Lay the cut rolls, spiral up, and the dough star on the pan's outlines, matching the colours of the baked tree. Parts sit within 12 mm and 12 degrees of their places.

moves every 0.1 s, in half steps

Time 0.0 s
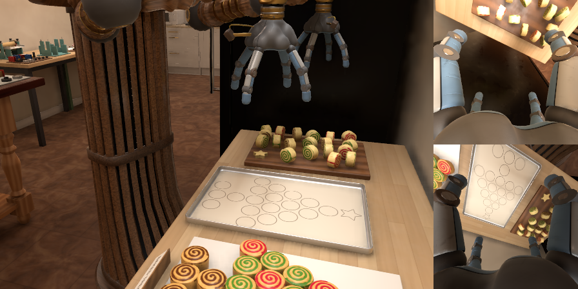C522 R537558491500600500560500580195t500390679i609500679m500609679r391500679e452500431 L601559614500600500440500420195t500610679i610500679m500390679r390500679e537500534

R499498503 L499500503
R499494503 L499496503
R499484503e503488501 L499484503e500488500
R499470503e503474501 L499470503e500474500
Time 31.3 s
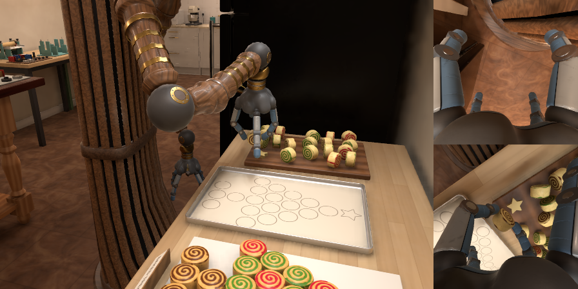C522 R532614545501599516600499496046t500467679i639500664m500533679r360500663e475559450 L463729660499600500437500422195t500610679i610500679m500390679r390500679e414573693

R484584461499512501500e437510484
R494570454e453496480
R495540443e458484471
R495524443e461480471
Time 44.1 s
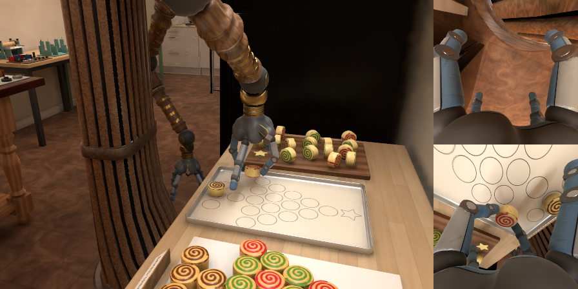C522 R529623501503600505412500548046t500467679i636500666m500532679r364500665e487494425 L463729660499600500437500422195t500610679i610500679m500390679r390500679e414573693

R488498382494498503500e424464466
R486500386496498504500e415484468
R486502392494498503500e415500474
R489512416494498503500e436512482
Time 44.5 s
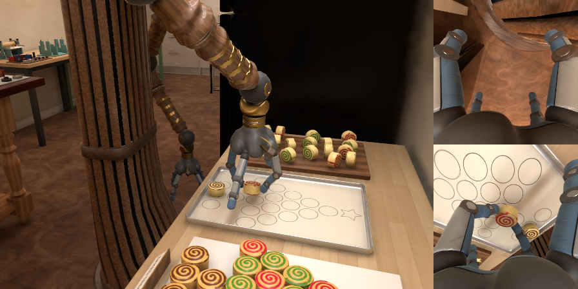C522 R526624476501600502411500546046t500467679i636500666m500532679r364500665e469489418 L463729660499600500437500422195t500610679i610500679m500390679r390500679e414573693

R493528453e473520494
R496534477e489528499
R494530487497500500500e475544499
R492522488e466546498
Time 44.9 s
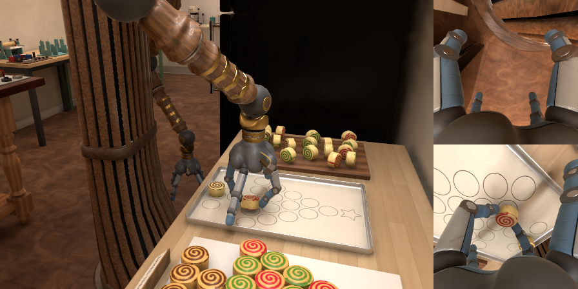C522 R525631470500600501411500546046t500467679i636500666m500532679r364500665e463496417 L463729660499600500437500422195t500610679i610500679m500390679r390500679e414574693

R492512491
R493506495
hold
hold
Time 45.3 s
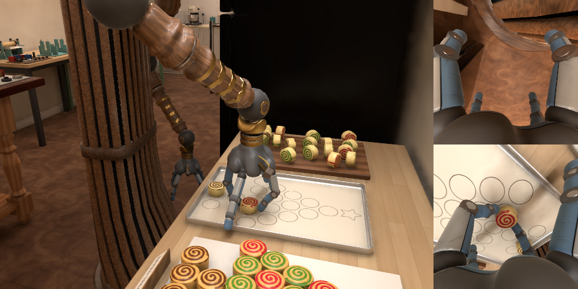C522 R524633469500600500411500546045t500467679i636500666m500532678r364500665e460499417 L463729660499600500437500422195t500610679i610500679m500390679r390500679e414573693

Rm501498499
R499498501t500501500m500499500
R499496501t500499500m499500500
R499492501t500498500m500501500
R498478504t500498500m500502500
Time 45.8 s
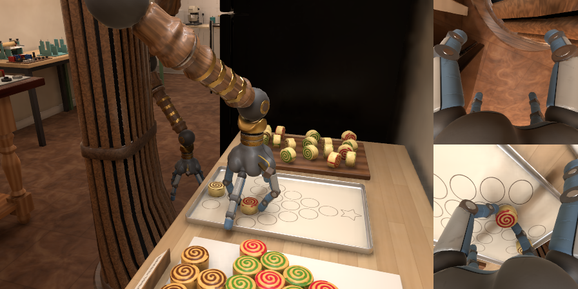C522 R524632469500600500411500546048t500465679i636500666m500533679r364500665e459498417 L463729660499600500437500422195t500610679i610500679m500390679r390500679e414574693

R500458506t500498500m500503500
R510430518499504499500t500498500
R524412535497510497500i504500497m500502500r496500497
R542424559493516495500i507500495r493500495
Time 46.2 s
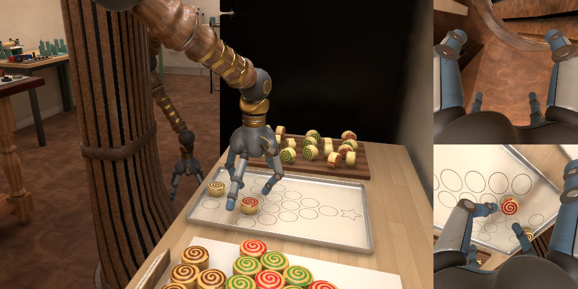C522 R527618472502600499413502549053t500463679i636500665m500536679r364500665e460491417 L463729660499600500437500422195t500610679i610500679m500390679r390500679e414573693

R559448581490522495500i508500494m500501500r492500494
R571474595490524495500i506500495r494500495
R575492599490526495500i503500497r496500497
R574498598489528494500i502500498
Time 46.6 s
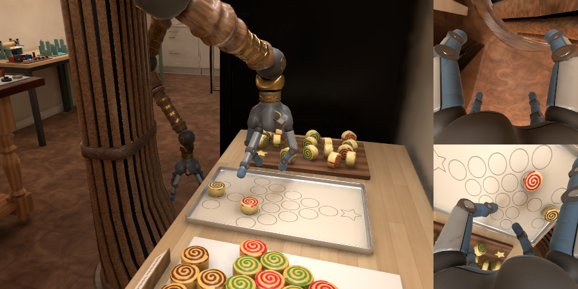C522 R542611491504600491424509564054t500463679i644500659m500536679r356500659e481497423 L463729660499600500437500422195t500610679i610500679m500390679r390500679e414574693

R573498599489526494500
R570498599489526494500i501500499
R570498599488526495500e618534587
R573498599489526497500
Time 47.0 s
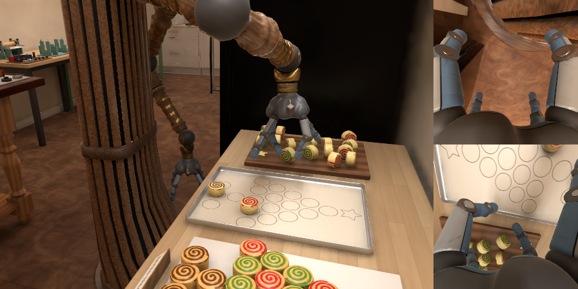C522 R559611512505598481439518578054t500463679i645500658m500536679r354500658e508507440 L463729660499600500437500422195t500610679i610500679m500390679r390500679e414573693

R574498597489526497500r500500499
R573500596489526497500
R571500597488528495500r499500499e588524620
R573498596487528498500r495500496e584516629
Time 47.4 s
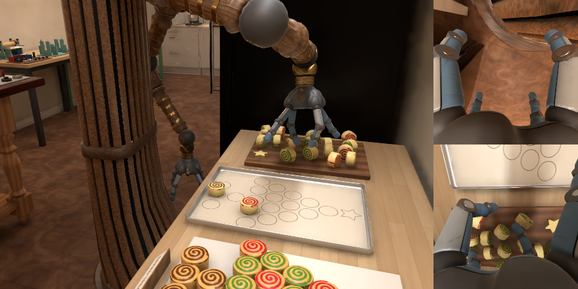C522 R576611533501596472458526587054t500463679i646500658m500536679r358500661e530513465 L463729660499600500437500422195t500610679i610500679m500390679r390500679e414573693

R573498596487526498500r495500496e572512631
R571498595487526498500r497500497e561512636
R571498592489526499500e550508640
R569500589490524498500e539506640
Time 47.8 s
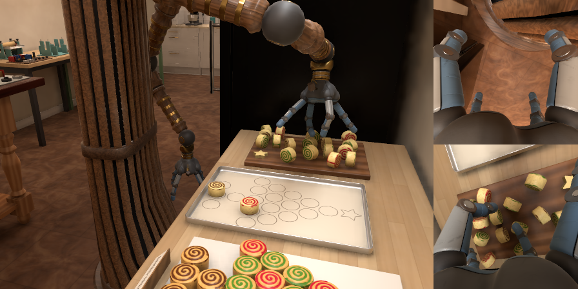C522 R592611554493593463477535591054t500463679i646500658m500536679r356500659e544516496 L463729660499600500437500422195t500610679i610500679m500390679r390500679e414573693

R565500581490522498500r497500497e527504637
R553498565492520500500e516502625
R544498552493516498500e507498609
R531498537496510498500
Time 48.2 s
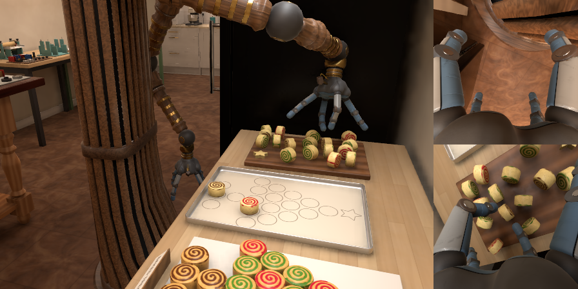C522 R604611570485590458492541591054t500463679i646500658m500536679r356500660e548517525 L463729660499600500437500422195t500610679i610500679m500390679r390500679e414573693

R523496525497506497500
R515498514499504496500
R508498506500502497500
R504498502
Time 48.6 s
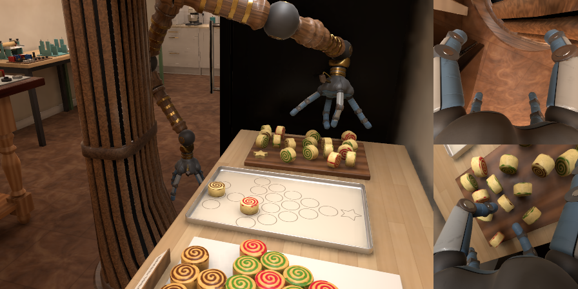C522 R608611575484589457496542590054t500463679i646500658m500536679r356500660e548517535 L463729660499600500437500422195t500610679i610500679m500390679r390500679e414573693

hold
hold
hold
R496510493500502500500t500498500m500502500
R494524487
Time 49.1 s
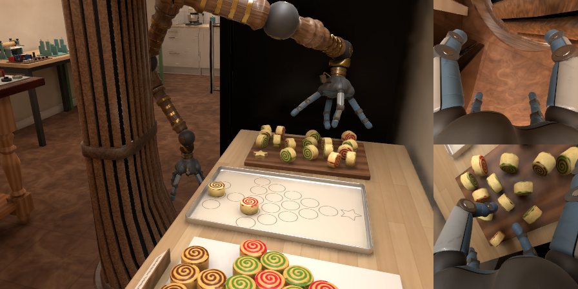C522 R608612575484589458496542590055t500463679i646500658m500537679r356500660e548517535 L463729660499600500437500422195t500610679i610500679m500390679r390500679e414573693

R490538480500502500500
R489548472500504500500
R489546475
R490538480
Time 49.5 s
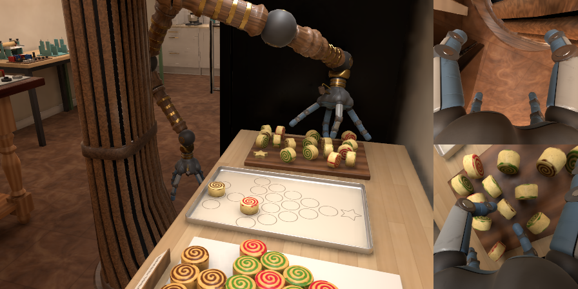C522 R606622570483589458498543590058t500461679i646500658m500538679r356500660e546523534 L463729660499600500437500422195t500610679i610500679m500390679r390500679e414573693

R492526485
R493518490
R495510494
R496504496
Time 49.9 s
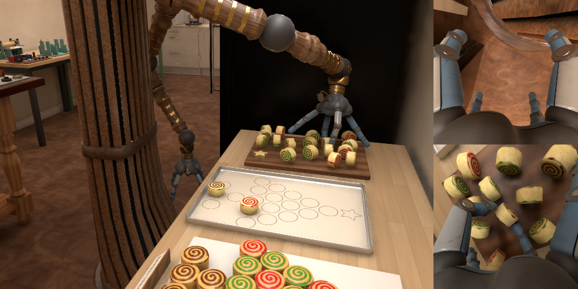C522 R606627568483589458498543590058t500461679i646500658m500538679r356500660e545526532 L463729660499600500437500422195t500610679i610500679m500390679r390500679e414573693

R497500497
hold
hold
Rt500506500m500495500r498500498
hold
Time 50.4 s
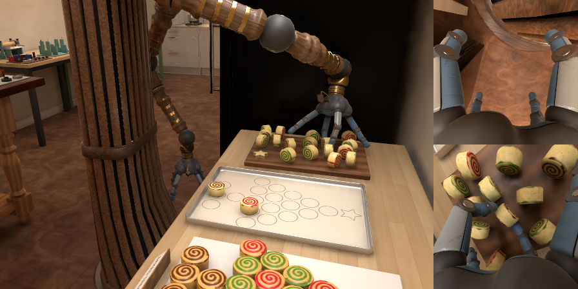C522 R606627568483589458498542591053t500463679i646500658m500536679r357500660e545526532 L463729660499600500437500422195t500610679i610500679m500390679r390500679e414573693

Rt500506500
Rt500499500m500495500
Rt500503499i499500501m500497499
Rt500504498i494500505m500495498r501500500
R497494500t500507498i492500506r502500502
R499488501t500505498i492500506r502500502
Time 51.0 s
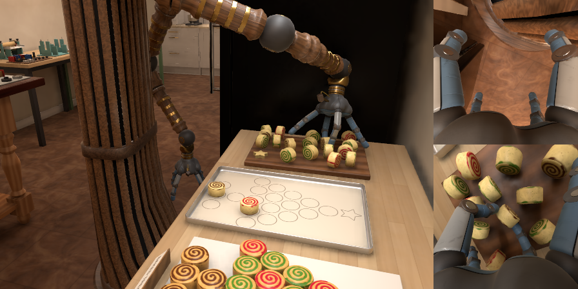C522 R606627568483589458498543590047t500467679i641500661m500534679r361500663e545526532 L463729660499600500437500422195t500610679i610500679m500390679r390500679e414573693

R499480501i493500505m500495498r501500500
R499476501t500503499e506482497
R499480501i496500503r501500501
Ri496500503r506500504
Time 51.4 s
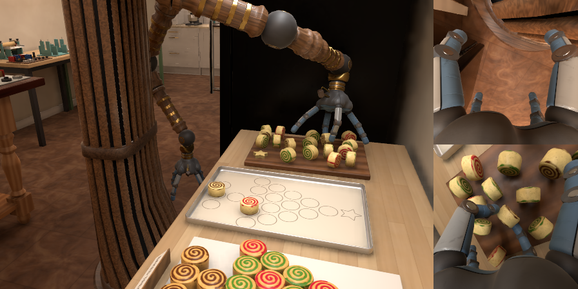C522 R606623569483589458498543590047t500468679i635500666m500534679r362500664e546523531 L463729660499600500437500422195t500610679i610500679m500390679r390500679e414573693

hold
Rr503500502
Rr502500501
R499488499
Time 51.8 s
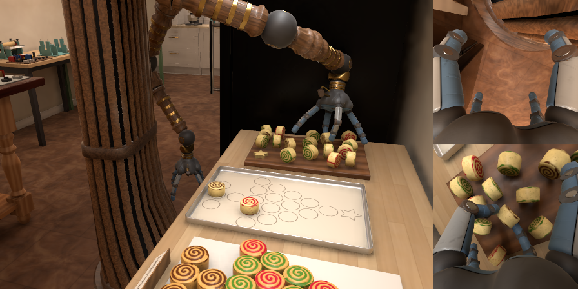C522 R606623569483589458498543590046t500468679i632500668m500534679r367500668e546523531 L463729660499600500437500422195t500610679i610500679m500390679r390500679e414573693

R499468499t500502499i501500500r501500500
R488454495501496499500i501500499r499500499
R468452488506488497500i502500499m501496498r498500499
R456452483509482498500r498500499
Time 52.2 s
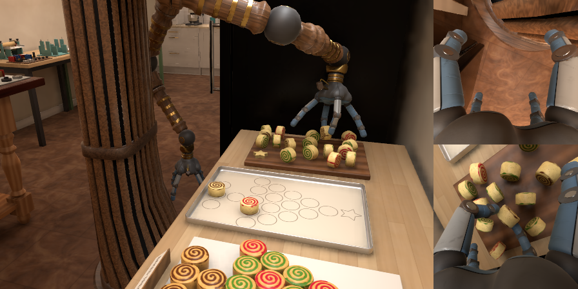C522 R603615568486590459494541591046t500468679i632500668m500533679r367500667e548519521 L463729660499600500437499422195t500610679i610500679m500390679r390500679e414573693

R445460477510476499500i502500499e497478406
R432478475511472501500i501500499m500497499r499500499e487486402
R424490472513470499500e481496404
R415496468516464499500e473498398
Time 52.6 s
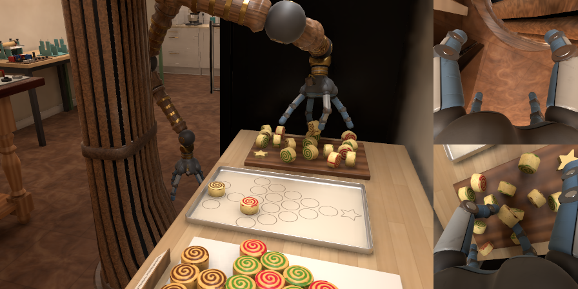C522 R590609563497594465476533591046t500468679i634500667m500533678r366500667e545516499 L463729660499600500437500422195t500610679i610500679m500390679r390500679e414573693

R403498464518458502500e462500389
R393498459520456504500e452500384
R386498457521454505500e443498382
R383500457521452508500e435498386
